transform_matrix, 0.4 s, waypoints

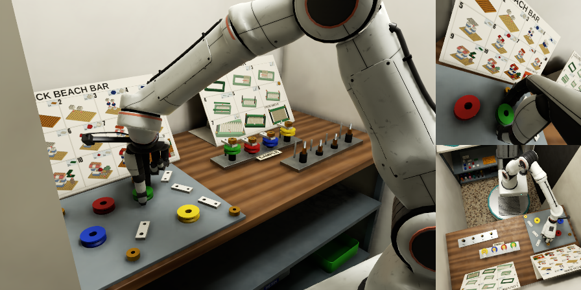R 629 304 854, 0 1 -100, 96 -27 0, 63, tips 21 24 176, 33 108 178, 9 109 178, -14 57 94, -30 55 85. Base. Camera -155 471 1330, 81 -41 -41, -45 -89 -1
matrix: 0.270 0.963 0.005 0.629 0.963 -0.270 0.007 0.304 0.008 0.003 -1.000 0.854; gripper: 0.063; thumb: 0.021 0.024 0.176; index: 0.033 0.108 0.178; middle: 0.009 0.109 0.178; ring: -0.014 0.057 0.094; little: -0.030 0.055 0.085
base: 0.000 0.000 0.000

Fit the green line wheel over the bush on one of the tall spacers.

matrix: 0.270 0.963 0.006 0.630 0.963 -0.270 0.007 0.304 0.008 0.004 -1.000 0.854; gripper: 0.053; thumb: 0.021 0.029 0.176; index: 0.033 0.104 0.178; middle: 0.009 0.103 0.178; ring: -0.014 0.058 0.094; little: -0.029 0.055 0.084
